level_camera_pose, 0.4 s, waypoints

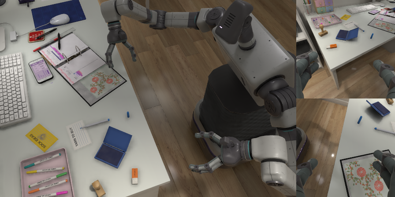R -116 873 805, 20 75 -63, -84 -21 -50, 106, tips 0 -63 146, 12 61 147, -12 61 147. L 173 813 334, -84 52 19, 23 1 97, 105, tips 0 62 146, 12 -60 147, -12 -60 147. Camera 988, 0 83 56, 100 -1 0
R471718451520575437416479450106t500500500i500500500m500500500 L543703334416552519523501597105t500500500i500500500m500500500

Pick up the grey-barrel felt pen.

R468719440520583448435472430081t500512500i500487500m500487500 L529712338414547521524501597081t500488500i500513500m500513500
